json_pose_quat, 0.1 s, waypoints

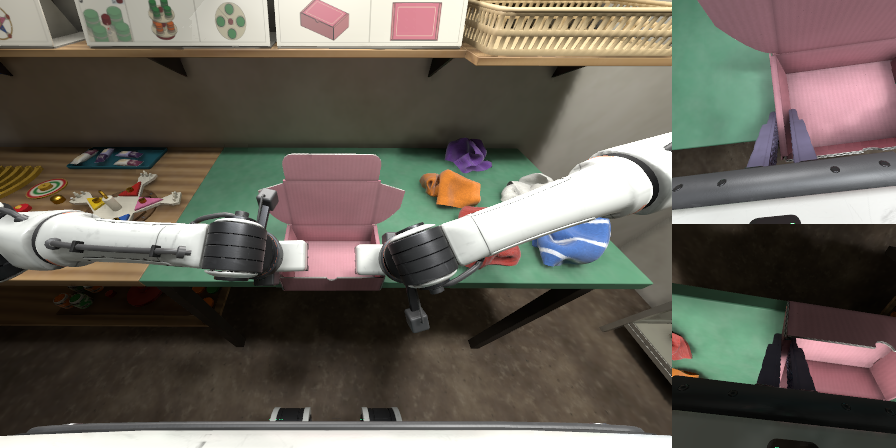R 419 -96 838, 50 1 -87, -1 100 1, 9. L 418 111 843, 47 -1 -88, 1 -100 2, 17. Base. Head 0 49. Camera 147 0 1280, 66 0 -75, 0 -100 0
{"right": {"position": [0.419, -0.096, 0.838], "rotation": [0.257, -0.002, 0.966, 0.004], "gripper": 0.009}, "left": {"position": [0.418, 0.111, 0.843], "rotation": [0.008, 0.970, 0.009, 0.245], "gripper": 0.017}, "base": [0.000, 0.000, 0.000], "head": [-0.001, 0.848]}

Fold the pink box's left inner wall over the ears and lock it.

{"right": {"position": [0.420, -0.098, 0.834], "rotation": [0.253, -0.001, 0.968, 0.004], "gripper": 0.000}, "left": {"position": [0.418, 0.111, 0.840], "rotation": [0.002, 0.971, 0.003, 0.239], "gripper": 0.000}, "head": [-0.002, 0.838]}
